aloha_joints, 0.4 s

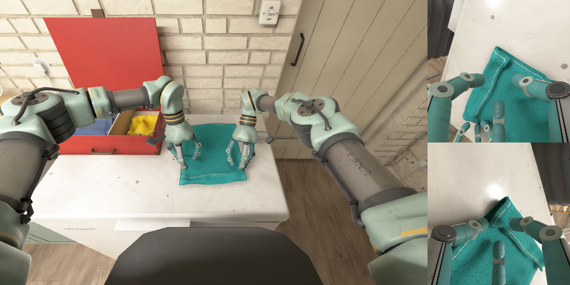R joints 83 5 -125 37 -77 115 46, 503 -97 31, -61 16 -78, -33 84 42, 34, tips 0 -25 147, 22 13 147, -22 12 147. L joints 85 25 -97 83 -105 100 87, 483 96 83, -31 -14 -94, 43 86 -27, 44, tips 0 30 147, 26 -15 147, -26 -15 147. Torso joints 418. Base. Head 0 48. Camera 107 1 601, 66 0 -75, 0 -100 0
[1.481, 0.445, -1.695, 1.454, -1.828, 1.741, 1.514, 0.31, 0.000, 0.030, 0.147, 0.026, -0.015, 0.147, -0.026, -0.015, 0.147, 1.449, 0.096, -2.184, 0.640, -1.352, 2.008, 0.802, 0.24, 0.000, -0.025, 0.147, 0.022, 0.013, 0.147, -0.022, 0.012, 0.147, 0.418, 0.000, 0.000, 0.000, 0.001, 0.839]

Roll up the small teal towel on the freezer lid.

[1.484, 0.461, -1.688, 1.533, -1.873, 1.703, 1.596, 0.32, 0.000, 0.031, 0.147, 0.026, -0.015, 0.147, -0.027, -0.016, 0.147, 1.530, 0.237, -2.042, 0.985, -1.429, 1.710, 1.144, 0.28, 0.000, -0.028, 0.147, 0.024, 0.014, 0.147, -0.024, 0.014, 0.147, 0.418, 0.000, 0.000, 0.000, 0.001, 0.838]
